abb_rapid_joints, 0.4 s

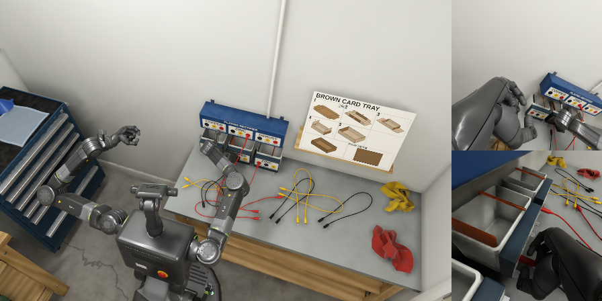R joints 106 7 -110 61 -111 92 -28, 673 -109 41, 40 8 -91, 4 -100 -7, 11, tips 17 29 106, 18 65 108, 6 44 66, -10 42 57, -22 41 52. L joints 142 88 -92 123 -78 55 -93, 430 261 372, 31 -85 -42, -94 -34 0, 10, tips 17 -29 107, 18 -65 108, 6 -43 74, -10 -40 66, -21 -39 60. Torso joints 196. Base. Camera -362 -449 1602, 56 20 -81, 32 -95 -1
T_ROB_R: MoveAbsJ [105.6,6.6,-109.8,61.2,-111.1,91.8,-28.3], vmax, fine, tool0;
T_ROB_R: g_MoveTo 10.6;
T_ROB_R: Set_thumb [16.8,28.7,106.2];
T_ROB_R: Set_index [17.5,64.6,107.6];
T_ROB_R: Set_middle [6.5,44.0,66.2];
T_ROB_R: Set_ring [-9.8,41.9,57.2];
T_ROB_R: Set_little [-22.1,40.8,51.6];
T_ROB_L: MoveAbsJ [142.1,88.3,-91.8,122.9,-77.6,54.6,-92.7], vmax, fine, tool0;
T_ROB_L: g_MoveTo 9.6;
T_ROB_L: Set_thumb [17.2,-29.3,106.6];
T_ROB_L: Set_index [17.5,-64.5,107.9];
T_ROB_L: Set_middle [6.2,-43.3,74.2];
T_ROB_L: Set_ring [-9.7,-40.1,65.8];
T_ROB_L: Set_little [-21.3,-38.9,59.7];
Set_torso [195.6];
Set_base [0.0,0.0,0.0];

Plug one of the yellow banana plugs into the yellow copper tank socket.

T_ROB_R: MoveAbsJ [106.5,7.2,-109.5,62.9,-110.8,92.6,-27.8], vmax, fine, tool0;
T_ROB_R: g_MoveTo 9.6;
T_ROB_R: Set_thumb [17.8,29.4,106.2];
T_ROB_R: Set_index [17.2,65.4,107.5];
T_ROB_R: Set_middle [6.5,44.0,73.3];
T_ROB_R: Set_ring [-9.8,39.2,63.7];
T_ROB_R: Set_little [-21.1,39.6,58.2];
T_ROB_L: g_MoveTo 9.7;
T_ROB_L: Set_thumb [17.0,-29.0,106.6];
T_ROB_L: Set_index [17.6,-64.5,107.6];
T_ROB_L: Set_middle [6.2,-43.6,73.8];
T_ROB_L: Set_ring [-9.9,-40.1,65.2];
T_ROB_L: Set_little [-20.8,-39.2,59.1];
